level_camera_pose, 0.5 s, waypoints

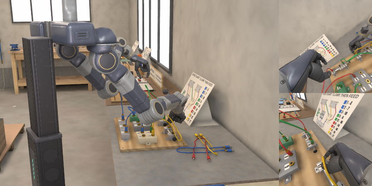R 168 590 1653, -45 84 31, 66 8 75, 5, tips 13 32 125, 16 61 125, 7 44 69, -10 40 63, -21 40 57. L 22 353 1802, 14 99 2, -98 14 -13, 14, tips 15 -27 124, 15 -68 126, 7 -44 74, -10 -41 65, -21 -39 59. Base. Camera 1524, 0 25 97, 100 1 0
R542647663455584531566508575005t500500500i500500500m500500500r500500500l500500500 L506588701514599502402514487014t500500500i500500500m500500500r500500500l500500500 B500500500

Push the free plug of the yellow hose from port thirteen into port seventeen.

R541644664493600505567501574006t502502500i499500500m499500505r500501503l500500502 L505588701514599502402514487014
